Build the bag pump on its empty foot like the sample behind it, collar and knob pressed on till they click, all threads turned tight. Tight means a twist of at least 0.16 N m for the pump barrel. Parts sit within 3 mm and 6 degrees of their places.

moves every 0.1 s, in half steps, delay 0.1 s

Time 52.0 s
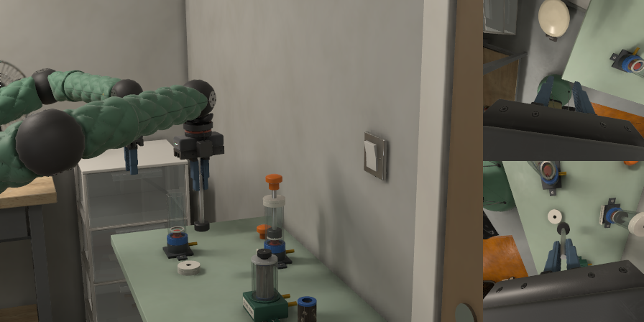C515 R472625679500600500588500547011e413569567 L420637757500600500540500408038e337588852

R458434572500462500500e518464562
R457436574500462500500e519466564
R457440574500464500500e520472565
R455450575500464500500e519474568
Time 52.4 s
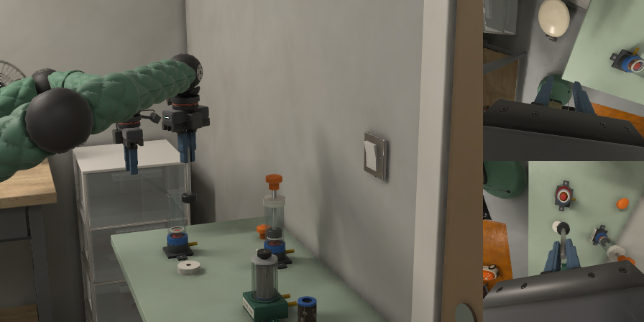C515 R464612694500600500572500569011e415561577 L420637757500600500540500408038e337588852

R458464572500466500500e520482565
R465490557500472500500e520494554
R475514539500478500500e520506539
R485530521500486500500e518516522
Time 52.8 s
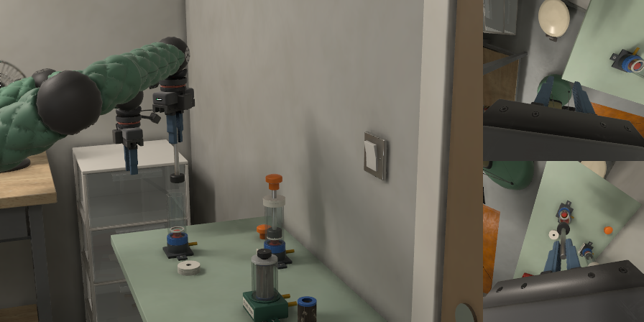C515 R456605708500600499554500584011e417556588 L420637757500600500540500408038e337588852

R493530507502492499500e516518514
R497520502
hold
hold
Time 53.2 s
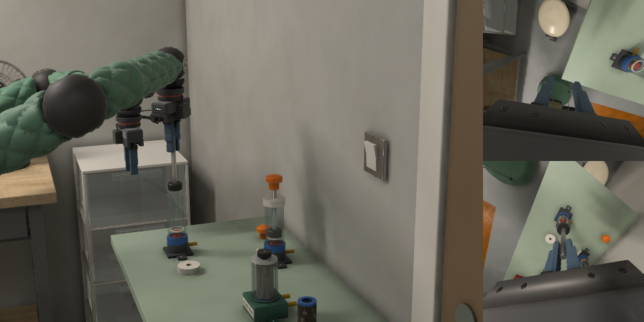C515 R454612711500600500547500588011e419558589 L420637757500600500540500408038e337588852

hold
R497508499
R496520498
R496528498
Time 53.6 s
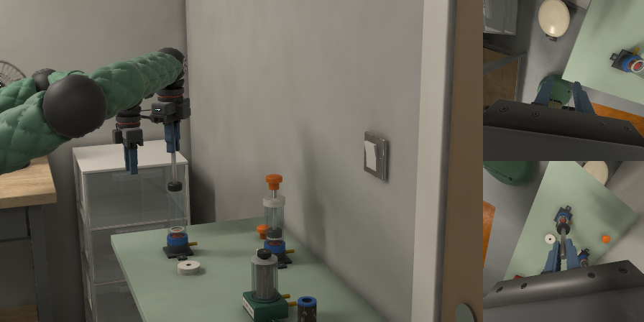C515 R454612711501600500547500588011e419558589 L420637757500600500540500408038e337588852

R496530500
R497540502
R497556502
R498568501499500503500e519528512
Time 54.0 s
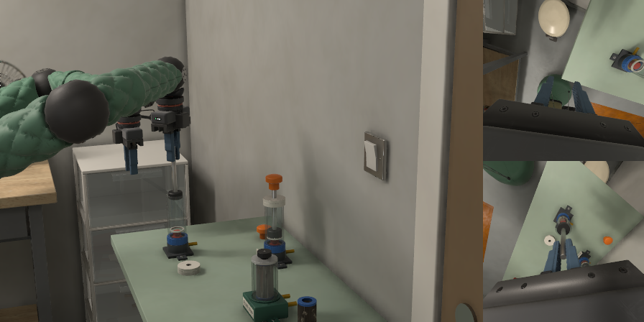C515 R454618711501600500548499588011e420561588 L420637757500600500540500408038e337588852

R498572501e517528513
R497572499
R496570500
R496562500
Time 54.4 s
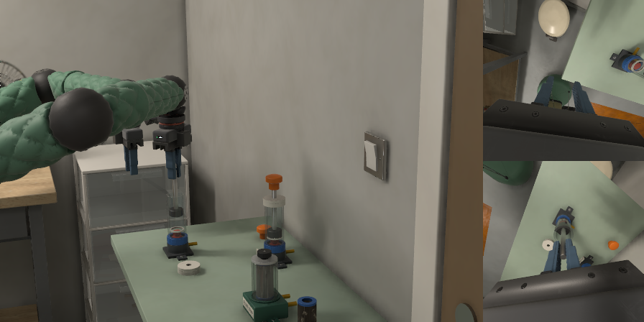C515 R454630711500600500548500588011e422565589 L420637757500600500540500408038e337589852

R496548500
R496524500
R496498500
R496496500
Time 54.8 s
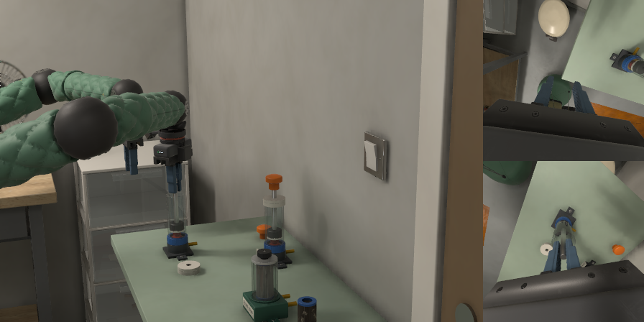C515 R454638711500600500548500588011e424569589 L420637757500600500540500408038e337589852

hold
hold
hold
R496496500500500500523
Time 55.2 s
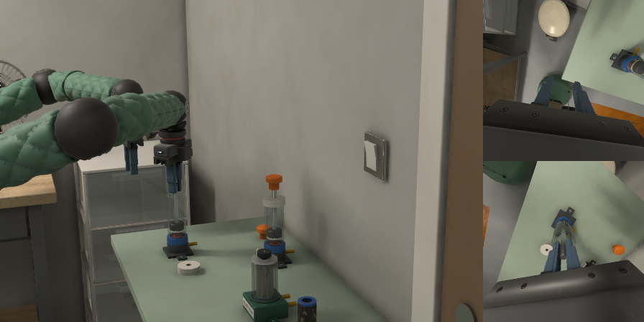C515 R454638711500600500548500588011e424569588 L420637757500600500540500408038e337588852

hold
hold
hold
R498494501
R498478501
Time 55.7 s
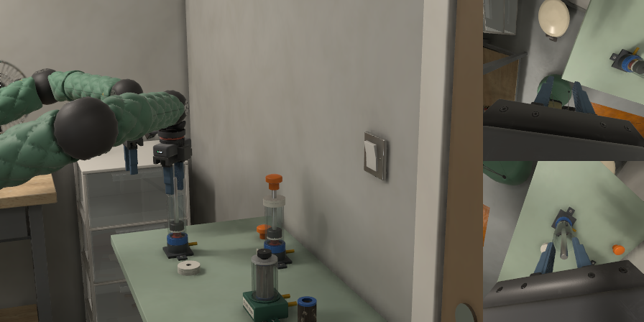C515 R454638711500600500548500588034e424569588 L420637757500600500540500408038e337588852

R497458502500500500540
R497442502500500500540e497480514
R500438500500500500540
R509456492500496500527
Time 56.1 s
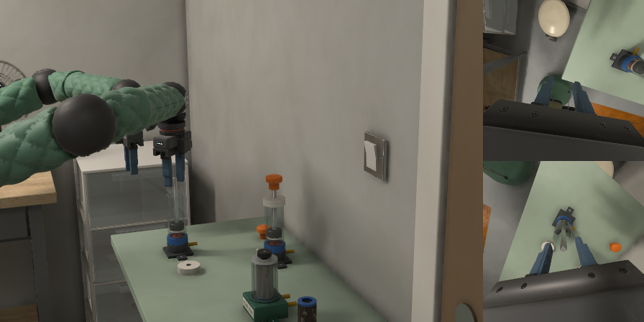C515 R454631711500600500548500588055e422566588 L420637757500600500540500408038e337588852

R524486482498494501500
R537520469498492501500
R543546456500490500500
R540566444502488499500
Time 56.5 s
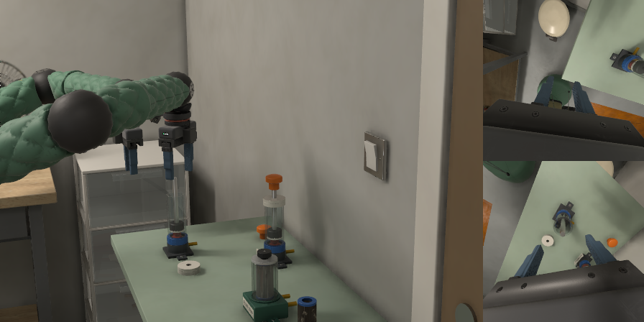C515 R459628707499600500544501590082e422566586 L420637757500600500540500408038e337588852

R532576438499486498500e505548466
R517582437499484498500e501546464
R505582437500484500500e498550459
R494586438500486500500e495550458
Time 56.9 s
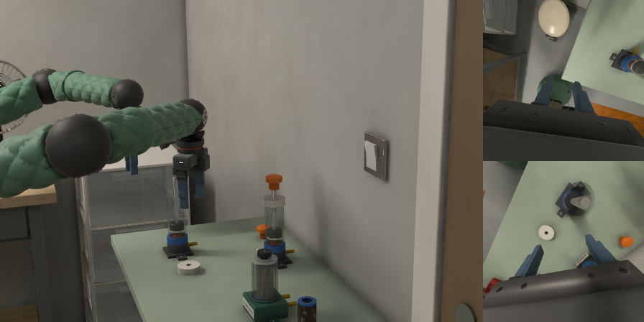C515 R467643695500600500535500594082e421575577 L420637757500600500540500408038e337588852

R489586441499486498500
R482582450499486498500
R483574461500488500500
R488558477
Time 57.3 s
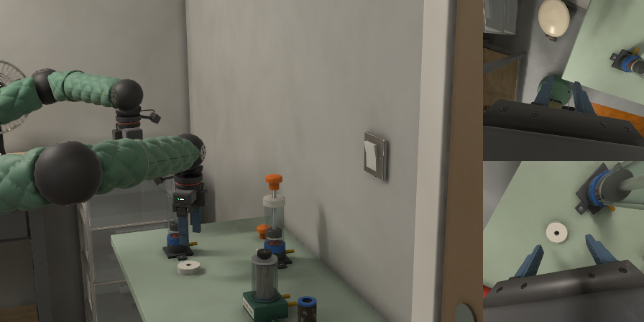C515 R465662682500600500525500597082e419585566 L420637757500600500540500408038e337588852

R493540493500498500500
R496520500e510506512
hold
hold
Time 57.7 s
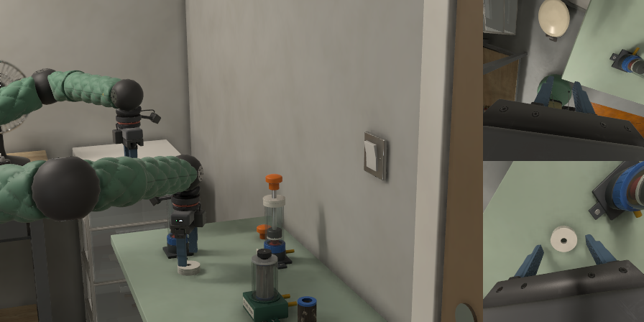C515 R464672679500600500522500598082e418590564 L420637757500600500540500408038e337588852

hold
R498510501
R501526502
R499532503
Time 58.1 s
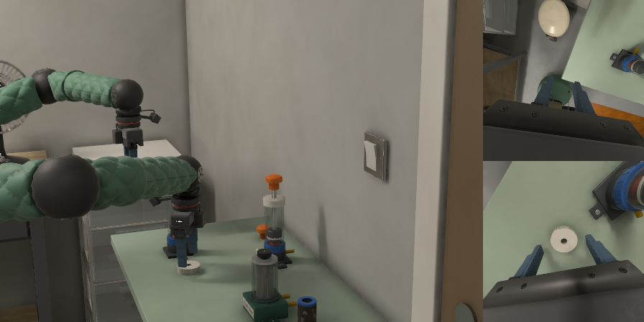C515 R464673679500600500522500598082e419590564 L420637757500600500540500408038e337588852

R498524501
R496512500
hold
R498496501
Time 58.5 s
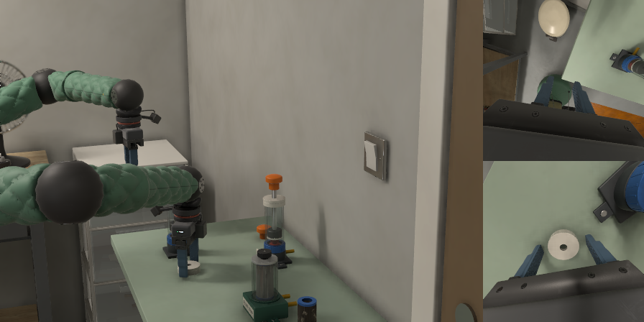C515 R464679679500600500522500598082e420592565 L420637757500600500540500408038e337588852

R498496501500498500460
R498498501500498500460
R498498501500500500460
hold
